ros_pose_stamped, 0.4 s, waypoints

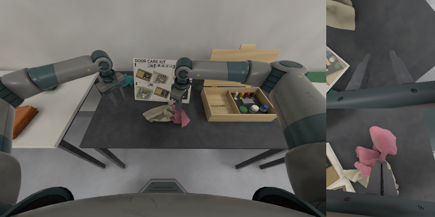R 552 -85 147, 0 0 -100, -84 54 0, 2. L 584 255 162, 0 -1 -100, -77 64 0, 42. Base. Head 0 52. Camera 132 1 682, 61 0 -79, 0 -100 0
right_pose: {position: {x: 0.5523, y: -0.0847, z: 0.1473}, orientation: {x: 0.477, y: -0.879, z: 0.001, w: 0.000}}
right_gripper: {position: 0.0025}
left_pose: {position: {x: 0.5838, y: 0.2547, z: 0.1623}, orientation: {x: 0.422, y: -0.906, z: 0.003, w: 0.001}}
left_gripper: {position: 0.0419}
base: {forward: 0.0000, left: 0.0000, turn_left: 0.000}
head: {pan: 0.000, tilt: 0.906}

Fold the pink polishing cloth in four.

right_pose: {position: {x: 0.5009, y: -0.0948, z: 0.0879}, orientation: {x: 0.492, y: -0.871, z: 0.002, w: 0.002}}
right_gripper: {position: 0.0000}
left_pose: {position: {x: 0.5838, y: 0.2549, z: 0.1623}, orientation: {x: 0.422, y: -0.906, z: 0.003, w: 0.001}}
